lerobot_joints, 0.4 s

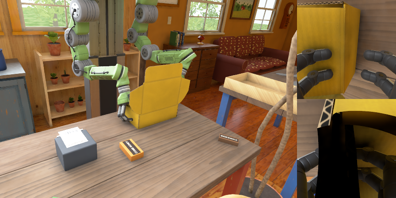R joints -16 -31 31 104 146 87 81, 457 -127 12, 52 0 -85, 1 100 1, 4, tips 20 -12 130, 18 8 130, -18 9 129, -18 -12 130. L joints 4 -32 80 55 73 -132 -41, 442 125 79, -1 -40 -91, 2 91 -40, 45, tips 18 32 130, 18 -29 129, -18 -29 129, -18 32 130. Torso joints 694. Base. Camera 1185 -612 538, -71 57 -41, 60 80 7
{"right_j1.pos": -15.9, "right_j2.pos": -30.6, "right_j3.pos": 31.0, "right_j4.pos": 103.5, "right_j5.pos": 145.8, "right_j6.pos": 87.5, "right_j7.pos": 81.4, "right_grip.pos": 3, "right_thumb_x.pos": 19.6, "right_thumb_y.pos": -11.8, "right_thumb_z.pos": 130.0, "right_index_x.pos": 18.4, "right_index_y.pos": 8.4, "right_index_z.pos": 129.9, "right_middle_x.pos": -18.4, "right_middle_y.pos": 8.5, "right_middle_z.pos": 129.5, "right_ring_x.pos": -18.4, "right_ring_y.pos": -12.2, "right_ring_z.pos": 129.9, "left_j1.pos": 4.4, "left_j2.pos": -31.8, "left_j3.pos": 80.0, "left_j4.pos": 55.4, "left_j5.pos": 73.0, "left_j6.pos": -132.2, "left_j7.pos": -41.0, "left_grip.pos": 36, "left_thumb_x.pos": 18.0, "left_thumb_y.pos": 32.1, "left_thumb_z.pos": 130.3, "left_index_x.pos": 18.4, "left_index_y.pos": -29.3, "left_index_z.pos": 129.3, "left_middle_x.pos": -18.4, "left_middle_y.pos": -29.2, "left_middle_z.pos": 129.4, "left_ring_x.pos": -18.4, "left_ring_y.pos": 32.0, "left_ring_z.pos": 130.3, "t1.pos": 694.0, "forward.pos": 0.0, "left.pos": 0.0, "turn_left.pos": 0.0}

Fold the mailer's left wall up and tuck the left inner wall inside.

{"right_j1.pos": -17.0, "right_j2.pos": -31.2, "right_j3.pos": 27.9, "right_j4.pos": 103.8, "right_j5.pos": 146.2, "right_j6.pos": 79.6, "right_j7.pos": 87.1, "right_grip.pos": 0, "right_thumb_x.pos": 18.7, "right_thumb_y.pos": 6.0, "right_thumb_z.pos": 116.8, "right_index_x.pos": 18.4, "right_index_y.pos": -17.2, "right_index_z.pos": 108.6, "right_middle_x.pos": -18.4, "right_middle_y.pos": -17.0, "right_middle_z.pos": 107.5, "right_ring_x.pos": -18.4, "right_ring_y.pos": 15.2, "right_ring_z.pos": 108.7, "left_j1.pos": -4.7, "left_j2.pos": -30.9, "left_j3.pos": 77.6, "left_j4.pos": 57.0, "left_j5.pos": 62.3, "left_j6.pos": -128.1, "left_j7.pos": -36.8, "left_grip.pos": 37, "left_thumb_x.pos": 18.0, "left_thumb_y.pos": 30.1, "left_thumb_z.pos": 130.3, "left_index_x.pos": 18.4, "left_index_y.pos": -31.1, "left_index_z.pos": 130.4, "left_middle_x.pos": -18.4, "left_middle_y.pos": -30.8, "left_middle_z.pos": 130.4, "left_ring_x.pos": -18.4, "left_ring_y.pos": 30.0, "left_ring_z.pos": 130.3, "t1.pos": 692.8, "forward.pos": -0.2, "left.pos": 0.0, "turn_left.pos": 0.0}
